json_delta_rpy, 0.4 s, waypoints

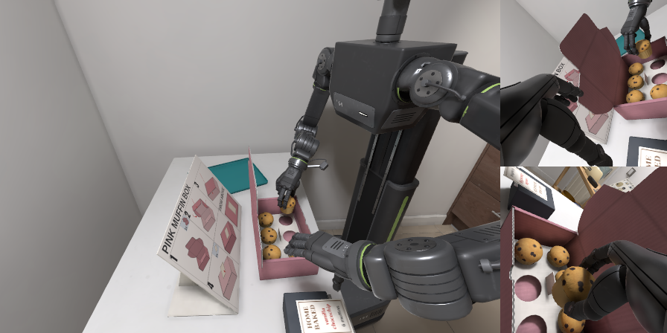R 358 59 144, 17 6 -98, 78 60 17, 45, tips 12 11 105, 20 69 106, 5 69 106, -9 36 48, -18 35 44. L 442 365 265, 10 -24 -97, -39 89 -26, 81, tips 13 10 103, 18 -89 104, 3 -90 105, -11 -90 102, -24 -88 86. Base. Camera 622 591 661, -22 -82 -54, -96 28 -4

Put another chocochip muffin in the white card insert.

{"right": {"position": {"x": 0.3, "y": 43.7, "z": -38.0}, "rotation": {"roll": 0.5, "pitch": -0.1, "yaw": 5.3}, "grip": 0.37, "thumb": {"thumb_x": 0.1, "thumb_y": 6.8, "thumb_z": -0.4}, "index": {"index_x": -0.2, "index_y": -3.7, "index_z": -0.2}, "middle": {"middle_x": -0.3, "middle_y": -3.9, "middle_z": -0.9}, "ring": {"ring_x": 0.8, "ring_y": -1.2, "ring_z": 0.7}, "little": {"little_x": 0.5, "little_y": -0.9, "little_z": 0.0}}, "left": {"position": {"x": -0.1, "y": -0.2, "z": 0.1}, "thumb": {"thumb_x": 0.0, "thumb_y": -0.1, "thumb_z": 0.0}, "ring": {"ring_x": 0.5, "ring_y": 0.3, "ring_z": -0.2}, "little": {"little_x": -0.1, "little_y": 0.0, "little_z": 0.0}}, "base": {"forward": 0.5, "left": 0.1, "turn_left": 0.0}}
